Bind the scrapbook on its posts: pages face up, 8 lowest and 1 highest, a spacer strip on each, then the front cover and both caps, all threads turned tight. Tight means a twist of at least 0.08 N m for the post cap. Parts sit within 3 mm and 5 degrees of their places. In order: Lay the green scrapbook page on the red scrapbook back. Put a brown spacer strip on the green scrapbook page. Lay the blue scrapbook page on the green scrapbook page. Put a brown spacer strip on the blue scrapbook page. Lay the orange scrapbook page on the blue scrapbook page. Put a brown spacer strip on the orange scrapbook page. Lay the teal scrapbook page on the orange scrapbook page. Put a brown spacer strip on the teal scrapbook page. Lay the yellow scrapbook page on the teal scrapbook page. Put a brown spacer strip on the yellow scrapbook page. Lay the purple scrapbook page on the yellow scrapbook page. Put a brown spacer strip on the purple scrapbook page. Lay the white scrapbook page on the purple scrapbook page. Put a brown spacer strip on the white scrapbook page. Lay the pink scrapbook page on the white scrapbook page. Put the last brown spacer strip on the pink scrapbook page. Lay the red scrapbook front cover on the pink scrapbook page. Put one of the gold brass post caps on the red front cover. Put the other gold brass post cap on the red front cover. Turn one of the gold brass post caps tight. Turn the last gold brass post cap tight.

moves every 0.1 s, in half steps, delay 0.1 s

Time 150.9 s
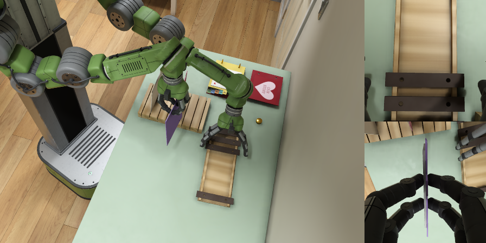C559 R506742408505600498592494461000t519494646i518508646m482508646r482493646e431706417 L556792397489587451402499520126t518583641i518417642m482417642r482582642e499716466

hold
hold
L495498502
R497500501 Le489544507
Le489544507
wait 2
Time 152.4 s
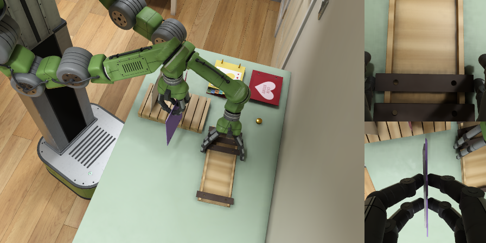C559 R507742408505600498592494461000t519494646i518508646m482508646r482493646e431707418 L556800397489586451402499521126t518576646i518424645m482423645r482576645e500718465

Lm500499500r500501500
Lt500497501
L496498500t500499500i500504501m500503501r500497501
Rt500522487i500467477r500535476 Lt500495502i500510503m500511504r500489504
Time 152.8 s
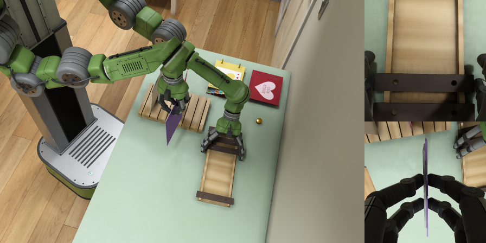C559 R506742408505600498592494461000t519494646i518508646m482508646r482493646e431707418 L556801397489586451402499520126t518574647i518428647m482423645r482577645e500719465

L496494500t500492503i500516504m500517506r500483506
L496488500t500491503i500514503m500517505r500483505
L496478505501502498500m500516505e492510505
L499462519500512494500i500504501r500484505e490524515
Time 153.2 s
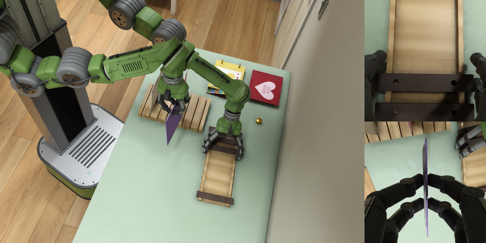C559 R507742408505600498592494461000t519493646i518508646m482508646r482493646e431707418 L556799397489586451402500521106t518565649i518443651m482426646r482574646e500718465

L504452536500528489500t500507497i500484496m500502500r500498500e496518522
L511456562502550484500e515498523
L517462581504568478500e528482523
L520468591505576476500i500495498e530474522
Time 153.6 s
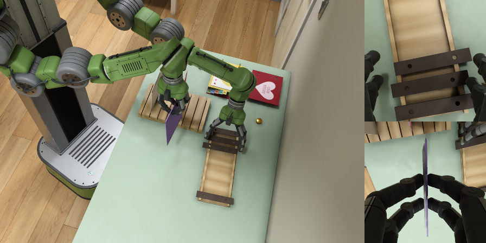C559 R506742408505600498592494462000t519493646i518508646m482508646r482493646e431707418 L558791407485588455412509546123t518570647i518431648m482431647r482569648e499722470

L520472591507578477500e527474519
L517474587507580477500m500499500r500501500
L515476587506580479500
L514478588507580481500
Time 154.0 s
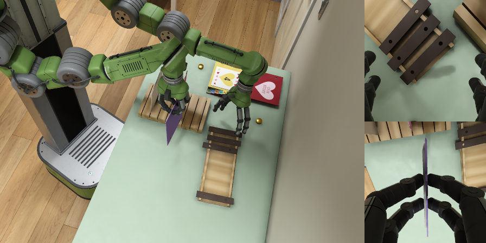C559 R507742408505600498592494462000t519493646i518508646m482508646r482493646e431707417 L563785427479593469455519587126t518572647i518429647m482428647r482572647e504718475

L512482588509580482500
L513484586508582484500
L512486583509582486500
L510488583511580487500
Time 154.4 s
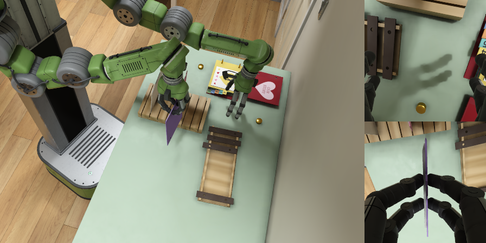C559 R506742408505600498592494462000t519493646i518508646m482508646r482493646e431707417 L566782446478597487516516597126t518572647i518428647m482428647r482572647e506717479

L505492583511580489500
L505496585512580492500
L505498583515580493500
L505502583519580494500
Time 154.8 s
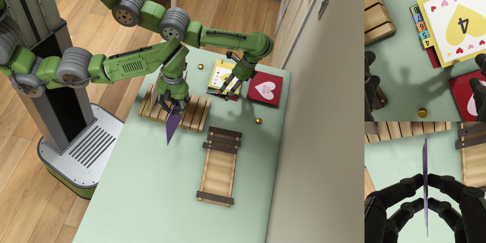C559 R506742408505600498592494461000t519493646i518508646m482508646r482493646e431707417 L569781465484599507570506572126t518572647i518428647m482428647r482572647e505722483

L503504584520578497500
L500508585524578498500
L500512585528578500500
L499516589532574501500
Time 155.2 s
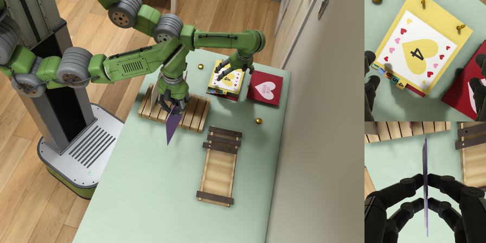C559 R507742408505600498592495461000t519493646i518508646m482508646r482493646e431707417 L570783484497596528598497520126t518572647i518428647m482428647r482572647e499732486

L498520587533568502500
L496516569529550502500
L497510544522530499500
L499504521511514498500
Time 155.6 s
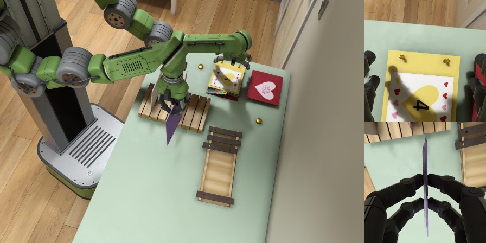C559 R506742408505600498592494462000t519493646i518508646m482508646r482493646e431707417 L571786502511588546597500476126t518572647i518428647m482428647r482572647e490745490

L498502506
hold
hold
hold
hold
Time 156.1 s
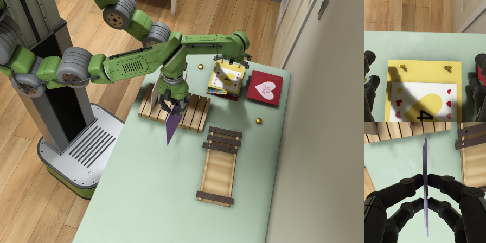C559 R507742408505600498592494461000t519493646i518508646m482508646r482493646e431707417 L571787503514586548596500472126t518572647i518428647m482428647r482572647e488747491

L499498497
hold
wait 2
L498492478494484498500t500506498i500494498m500495498r500505498
L500488455487466495500t500511495i500489495m500489495r500511495
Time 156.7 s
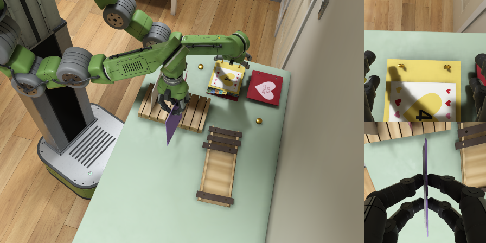C559 R507742408505600498592494461000t519493646i518508646m482508646r482493646e431707417 L571787503514586548596500472126t518572647i518428647m482428647r482572647e489747491

L500484432479448492500t500516491i500484491m500484491r500516491
L497482416476432491500t500513492m500487492r500513492
L494478408478424492500
L490480407479420492500t500502498
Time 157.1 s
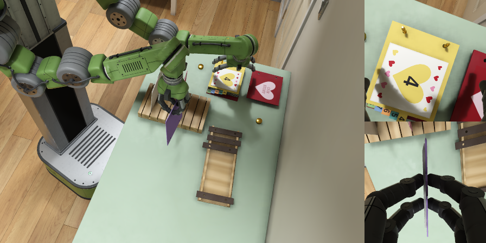C559 R507742408505600498592494461000t519493646i518508646m482508646r482493646e431707417 L571785489502592539599494510126t518587639i518414639m482414639r482586640e496738486

L485482409481420493500
L482484412483420494500
L480486411484420496500
L477488412486418497500e515458478
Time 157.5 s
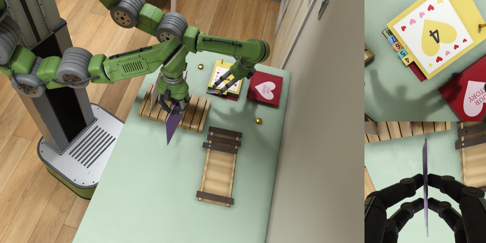C559 R507742408505600498592494462000t519493646i518508646m482508646r482493646e431707417 L569781468488597523576494565126t518589637i518412637m482411637r482589637e503724480

L476490414487418500500e508466478
L475494414489418502500e507474481
L474496416490418503500
L472500415492420505500
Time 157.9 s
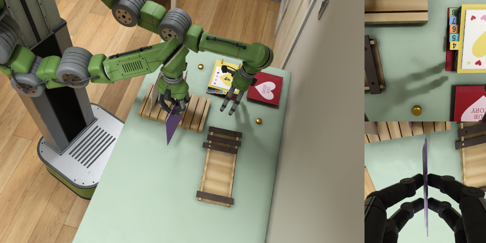C559 R507742408505600498592494461000t519493646i518508646m482508646r482493646e431707417 L564780448480598504524500597126t518589637i518411637m482411637r482589637e505716475

L471504417491420507500
L475506418488420508500
L475512418488420510500
L477516419489420513500
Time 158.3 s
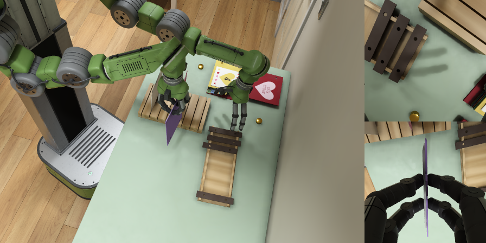C559 R506742408505600498592494461000t519493646i518508646m482508646r482493646e431707417 L559781429478596485464506593126t518589637i518411637m482411637r482589637e503714472

L479520420487420517500
L483526419485422518500
L488532419483426517500e485530490
L490536424485432518500
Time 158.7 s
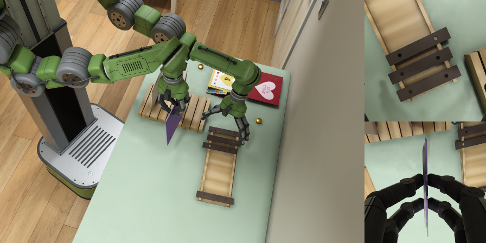C559 R506742408505600498592494461000t519493646i518508646m482508646r482493646e431707418 L556786410482592464417505555126t518589637i518411637m482411637r482589637e499717469

L492526446489454511500
L496514471492476504500
L498506489496490500500
hold
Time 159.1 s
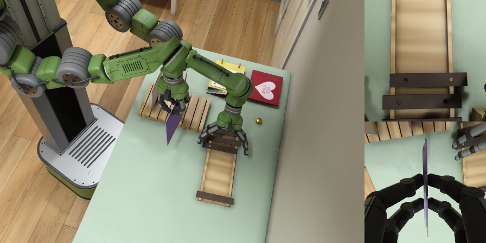C559 R507742408505600498592494462000t519493646i518508646m482508646r482493646e431707417 L555791398489587452402499522126t518589637i518411637m482411637r482589637e496722467

hold
hold
hold
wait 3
L496508505e504488500
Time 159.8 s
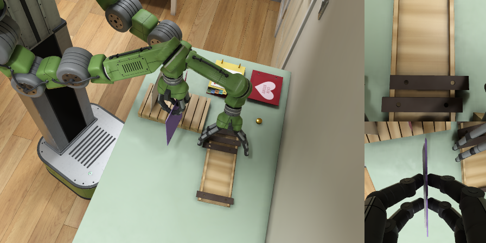C559 R506742408505600498592494461000t519493646i518508646m482508646r482493646e431707417 L555792397489586451402500521126t518589637i518411637m482411637r482589637e496722467

L497520507501498498500
L498530506
Rt500522488i500466476r500535475 L496536505t500498501i500503502m500503502r500496502
L497526503t500493506i500509506m500509506r500491506
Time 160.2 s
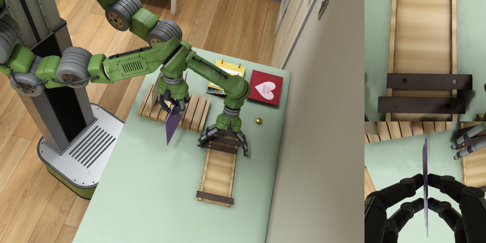C559 R506742408505600498592495461000t519493646i518508646m482508646r482493646e431707418 L555796398490587451402500520126t518589637i518411637m482411637r482589637e497722467

L497514501t500489508i500512508m500513508r500488508
L496504500t500489507i500512507m500512507r500489507
Lt500489505i500511505m500511505r500489505
Lt500492502i500505502m500504502r500495502
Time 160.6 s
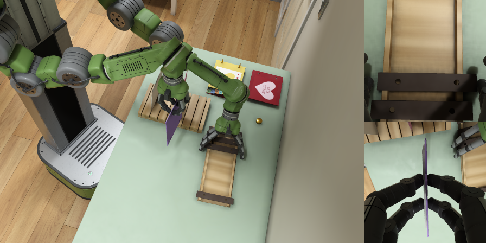C559 R507742408505600498592494461000t519493646i518508646m482508646r482493646e431707418 L555801398490587451402500520126t518579644i518422644m482422644r482579644e498722467

Lt500495501i500504501m500498499r500501500
Lt500505498i500506502m500503502r500496502
Lt500502500i500512503m500510504r500489504
Lt500497501i500516504m500516505r500483505
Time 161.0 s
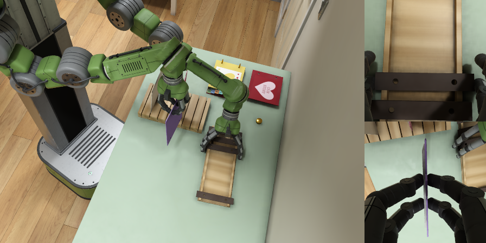C559 R506742408505600498592494461000t519493646i518508646m482508646r482493646e431707418 L555801398490587451402500520126t518572646i518429647m482423645r482577645e497723467

hold
hold
L496490500
L497476503501502498500t500501500i500485496m500505501r500496501e497504501
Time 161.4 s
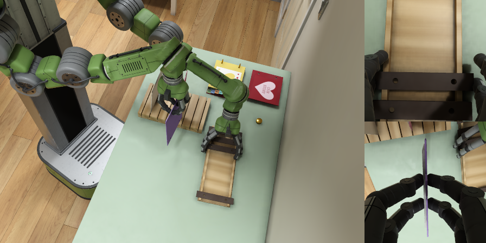C559 R506742408505600498592494461000t519493646i518508646m482508646r482493646e431707418 L555801398490587451402500520110t518570647i518444651m482425646r482574646e497723467

L501458513504514495500e500500504
L507442526505528491500m500507502r500495501e511484504
L517440547510548485500m500508502r500493501
L521448563512566479500r500493502
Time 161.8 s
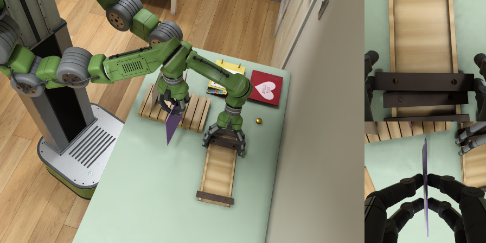C559 R506742408505600498592494462000t519493646i518508646m482508646r482493646e431707418 L556793401488588454405503530124t518570647i518431647m482425645r482575645e497722468

L521456576512576479500m500509503r500492503
L516464583514580480500m500509503r500491503
L508472586513580481500m500510504r500490504
L505478589513580483500r500489504
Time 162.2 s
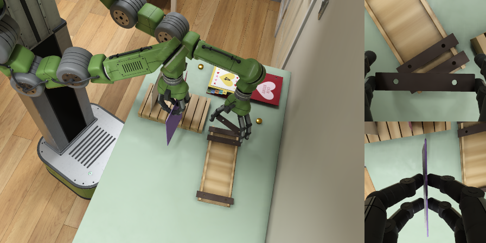C559 R507742408505600498592495461000t519493646i518508646m482508646r482493646e431707417 L561784417483594470435512575126t518571647i518429647m482426645r482575645e503715470

L502482591511580487500m500511504r500489504
L502486592512580490500m500512504r500488504
L497494593514582492500r500487504
L499496596513582494500m500513504r500486504
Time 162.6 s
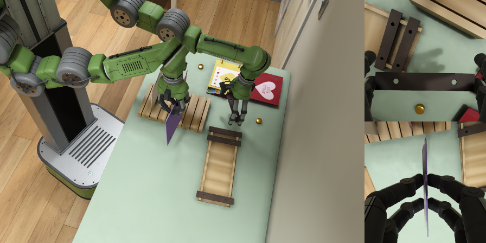C559 R506742408505600498592494462000t519493646i518508646m482508646r482493646e431707417 L563780437481598490490509599126t518571647i518429647m482426645r482574645e503716474

L499500596512582496500m500514504
L497504595514582497500r500485505
L497506593515582499500m500515505
L499508594519580501500m500516505r500484505
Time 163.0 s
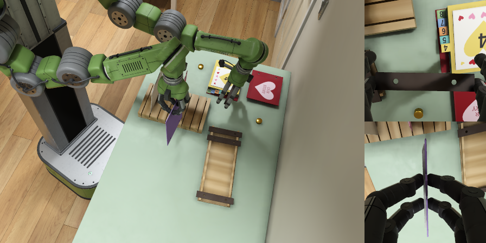C559 R507742408505600498592495461000t519493646i518508646m482508646r482493646e431707417 L563780458485598509550500587126t518571647i518429647m482426645r482574645e500722480

L502510592520580503500r500483505
L503512589521580506500m500517505
L506514586524578509500m500518505r500482505
L511514585526576510500r500481505
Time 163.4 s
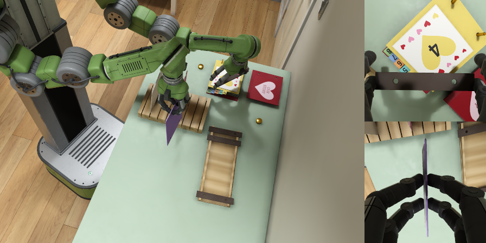C559 R506742408505600498592495461000t519493646i518508646m482508646r482493646e431707417 L564782479494596529590493542126t518571647i518429647m482426646r482574646e495733484

L516514583526576510500m500519505
L519516580526572510500m500520505r500480505
L517512564519552507500r500480505
L512508541510532502500m500521505r500479505
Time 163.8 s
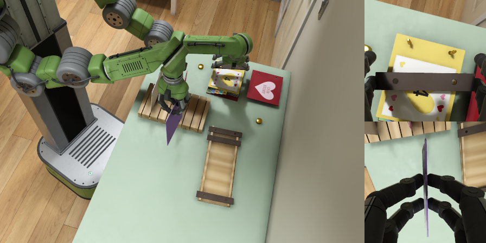C559 R507742408505600498592494461000t519493646i518508646m482508646r482493646e431707417 L569786498508589545599498487126t518571647i518429647m482426646r482574646e490743489

L506504519504516500500
L500500506m500522505r500478505
hold
Lm500523506r500477506
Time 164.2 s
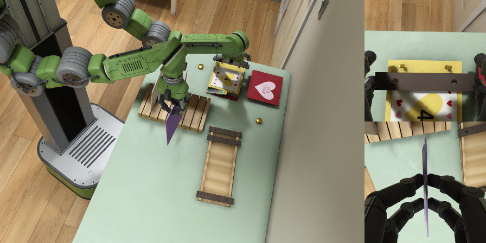C559 R506742408505600498592494461000t519493646i518508646m482508646r482493646e431707417 L571787503514587548596500472126t518571647i518429647m482426645r482574645e488746491

Lm500524506
Lr500476506
L499498504m500525506r500475506e504488501
L503500514
L505504521m500526506r500474506
